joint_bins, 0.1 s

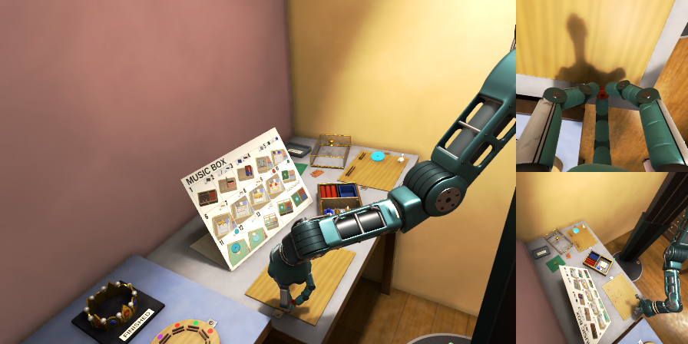R joints 2 30 55 -38 -70 -106, 565 -83 39, 0 0 -100, -39 92 0, 11, tips 0 -13 152, 12 7 152, -12 7 152. Torso joints 799. Base. Camera 727 496 734, -17 -86 -48, -96 25 -10

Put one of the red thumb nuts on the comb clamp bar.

128 127 133 129 125 125 0 128 128 128 128 128 128 128 128 128 128 128 128 128
